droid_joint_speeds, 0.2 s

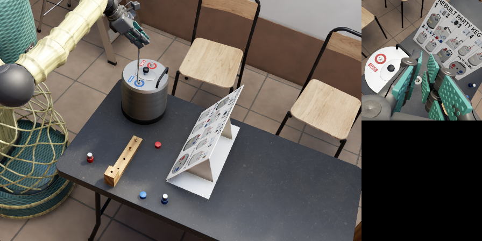R joints 118 31 86 123 79 73 73, 644 80 472, 57 25 -78, 41 -91 1, 12. Torso joints 640. Camera 1081 -1120 1535, -13 64 -76, 94 31 10

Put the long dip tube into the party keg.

[0.00, -0.22, 0.01, -0.09, -0.03, 0.02, 0.13, 1.00, 0.000]
